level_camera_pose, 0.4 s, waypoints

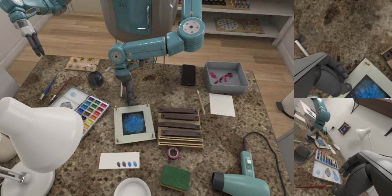R -478 499 640, 18 94 -29, 51 -34 -79, 34, tips 15 23 124, 21 71 126, 5 71 125. L -73 634 457, 12 59 -80, -1 -81 -59, 13, tips 15 -33 125, 21 -61 125, 4 -60 125. Base. Camera 672, 0 80 60, 100 0 0
R380625410518594471551466421034t500500500i500500500m500500500 L482659364512559420499419441013t500500500i500500500m500500500 B500500500

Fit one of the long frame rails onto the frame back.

Rt499499501 L481659368512559420499419441012
